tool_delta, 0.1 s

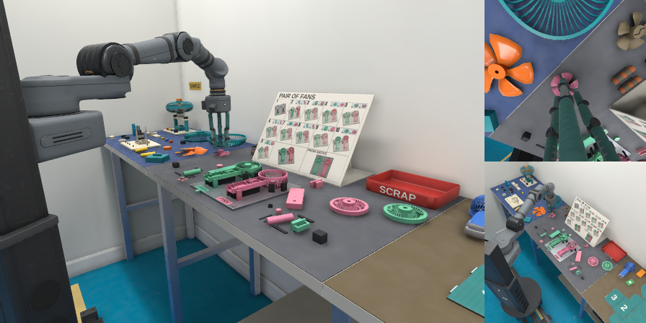R -99 272 1271, 0 100 -1, 83 0 55, 37. Base. Camera 319, -1 26 96, 100 3 0

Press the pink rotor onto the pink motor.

R500500500
